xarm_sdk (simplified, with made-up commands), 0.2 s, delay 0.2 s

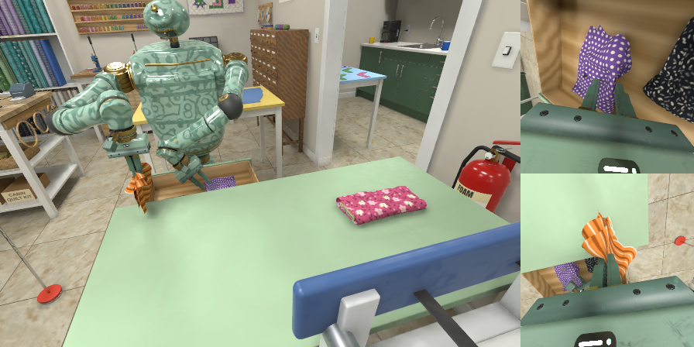R 526 -171 947, 0 0 -100, -2 -100 0, 4. L 352 20 760, 1 54 -84, 0 -84 -54, 28. Base. Camera 1294 47 1338, -84 19 -51, 25 97 -5
right.set_servo_cartesian([525.7, -170.8, 947.2, 179.8, 0.1, -0.9])
right.set_gripper_position(29)
left.set_servo_cartesian([351.7, 20.2, 759.8, -147.4, -0.4, -0.4])
left.set_gripper_position(215)
base.move(0.0, 0.0, 0.0)

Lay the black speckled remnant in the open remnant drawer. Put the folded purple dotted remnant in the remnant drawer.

right.set_servo_cartesian([525.9, -170.2, 947.1, 179.8, 0.1, -0.9])
right.set_gripper_position(45)
left.set_servo_cartesian([355.5, 34.1, 791.3, -160.5, -0.3, -0.4])
base.move(0.1, 0.0, 0.0)
